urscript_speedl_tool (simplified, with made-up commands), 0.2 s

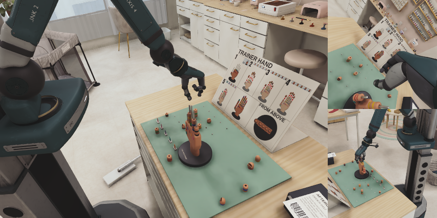R 64 461 711, 3 100 -6, 89 0 45, 16, tips 15 25 124, 15 68 126, 6 44 74. Base. Camera 685, -7 58 81, 99 12 0

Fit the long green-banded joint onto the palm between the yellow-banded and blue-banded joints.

speedl(in_tool([0.148, 0.092, 0.141, -0.03, -0.10, -0.42]), a=5)
rq_move(213)
set_thumb([0.000, 0.000, 0.000])
set_index([0.000, 0.000, 0.000])
set_middle([0.000, 0.000, 0.000])
set_base([0.000, 0.000, 0.00])
